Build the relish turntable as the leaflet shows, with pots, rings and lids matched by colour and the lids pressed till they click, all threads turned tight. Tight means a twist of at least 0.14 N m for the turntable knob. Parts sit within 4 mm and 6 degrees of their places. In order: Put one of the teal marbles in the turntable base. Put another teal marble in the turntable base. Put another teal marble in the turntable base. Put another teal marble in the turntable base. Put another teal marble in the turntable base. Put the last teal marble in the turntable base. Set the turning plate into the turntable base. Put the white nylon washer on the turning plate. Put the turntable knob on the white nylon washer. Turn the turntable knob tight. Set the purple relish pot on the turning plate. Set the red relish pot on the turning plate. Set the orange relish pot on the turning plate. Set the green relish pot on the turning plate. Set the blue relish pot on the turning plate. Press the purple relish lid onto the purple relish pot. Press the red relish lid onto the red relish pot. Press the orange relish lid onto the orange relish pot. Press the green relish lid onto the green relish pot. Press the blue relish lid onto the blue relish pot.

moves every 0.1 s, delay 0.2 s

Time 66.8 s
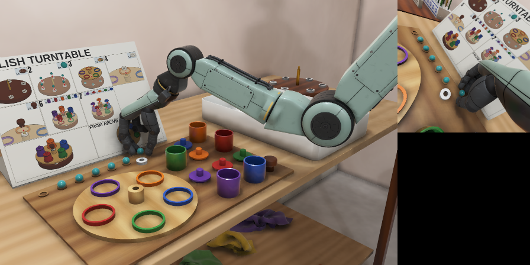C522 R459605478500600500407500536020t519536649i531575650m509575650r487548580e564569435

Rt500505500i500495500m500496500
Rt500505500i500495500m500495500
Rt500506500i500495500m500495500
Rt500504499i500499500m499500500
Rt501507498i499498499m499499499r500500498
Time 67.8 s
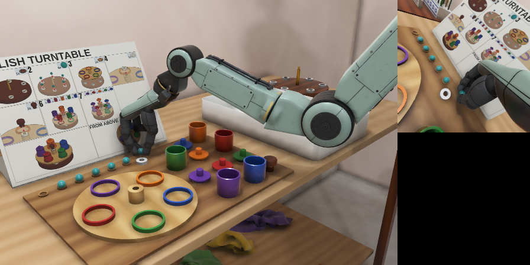C522 R459604478500600500407500536009t520541649i531569650m508570650r487548576e564569435

R500485500t501508498r500501497
R500489500
R500494500i499496498r500501497
hold
R500499500
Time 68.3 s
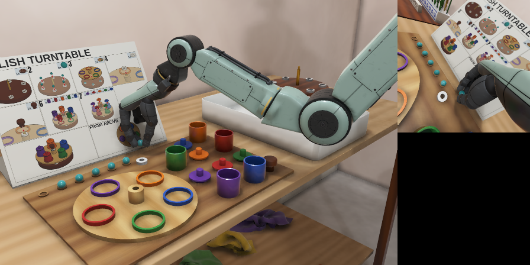C522 R459598477500600500407500536009t519541649i531568650m508570650r487550571e563569436

hold
hold
R504499505500501500500
R510497510500502500500
R519493519500504500500
R526491527500507500500
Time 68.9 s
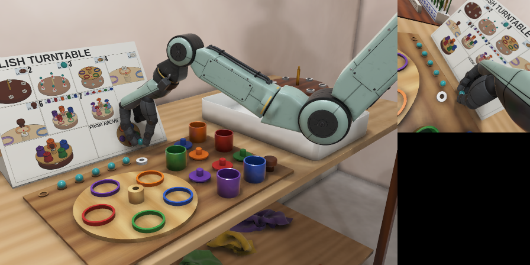C522 R460598479500600500407500537009t519541649i531568650m508570650r487550570e564569437

R532489533500508500500
R534488535500508500500
R535488536500509499500
R535489536500509499500
R535488536500509499500
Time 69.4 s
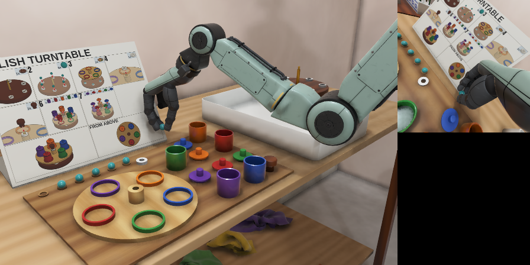C522 R476592496499600500413500549009t519541649i531568650m508570650r487550570e571571442

R535488536500509499500
R534488536501509500500
R535490536501508500500
R535492537500508499500
R535494537500509499500
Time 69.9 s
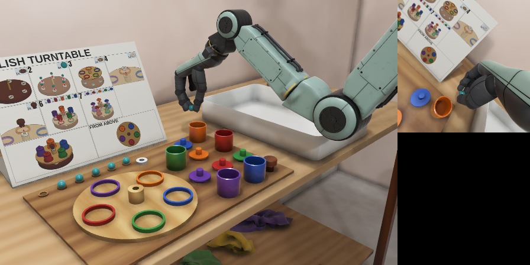C522 R496586516499600500423499563009t519541649i531568650m508570650r487550570e577571449

R536497537500509499500
R536499537500509499500
R536500537501509500500
R535500537501509500500
R536500537500509499500
